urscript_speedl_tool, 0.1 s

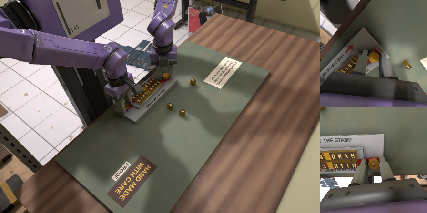R -175 637 557, 0 100 0, -49 0 -87, 31. L -30 637 702, 0 100 0, 100 0 -2, 31. Camera 687, -6 76 65, 100 8 0

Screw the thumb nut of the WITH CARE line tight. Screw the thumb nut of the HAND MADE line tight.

speedl(in_tool([-0.001, 0.000, 0.000, -0.01, 0.04, -2.08]), a=5) # right
rq_move(170) # right
speedl(in_tool([0.006, 0.004, 0.007, -0.05, -0.06, -1.89]), a=5) # left
rq_move(171) # left
